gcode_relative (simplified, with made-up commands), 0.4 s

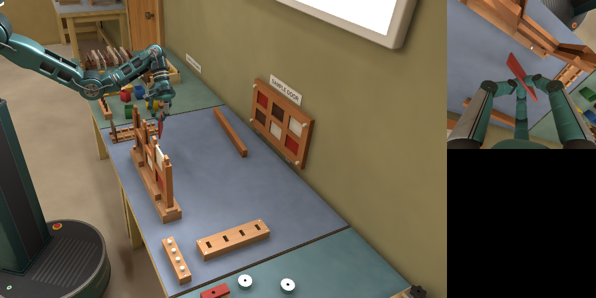R 559 186 211, -7 -2 -100, -65 76 3, 1, tips 0 -6 149, 12 7 152, -6 3 150. Base. Camera 1019 -997 939, -14 81 -57, 98 20 4

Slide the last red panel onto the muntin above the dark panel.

G91 G1 X1.4 Y-3.5 Z2.1 A0.3 B0.1 C-0.6 S24.5
